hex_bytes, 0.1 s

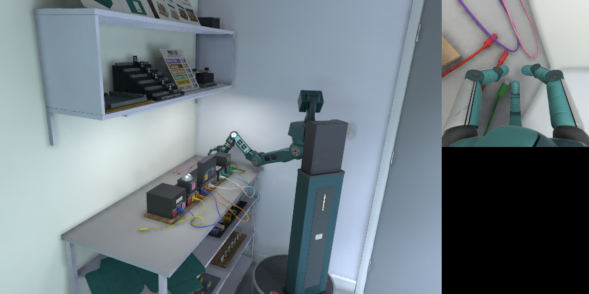R -41 785 2214, -70 65 28, 2 -38 92, 27, tips 0 -22 153, 19 11 152, -19 11 152. Base. Camera 1671, 1 30 95, 100 -4 0

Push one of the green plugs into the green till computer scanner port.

79E8187E1800800800D0B800800800800800800800800800800800800
